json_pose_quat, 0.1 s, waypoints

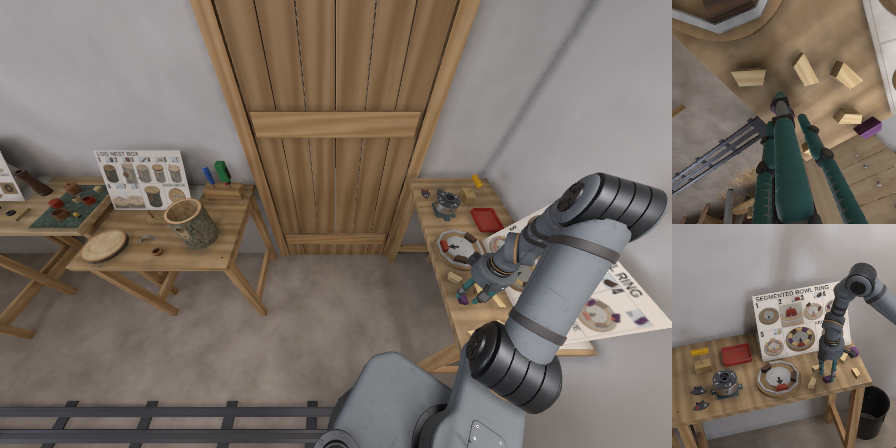R 518 7 45, 1 0 -100, 65 -76 1, 46. Base. Camera 2 212 822, 52 35 -78, 57 -82 0
{"arm": {"position": [0.518, 0.007, 0.045], "rotation": [0.002, 0.939, 0.345, 0.003], "gripper": 0.046}, "base": [0.000, 0.000, 0.000]}

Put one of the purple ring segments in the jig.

{"arm": {"position": [0.518, 0.006, 0.033], "rotation": [0.000, 0.937, 0.349, 0.001]}}
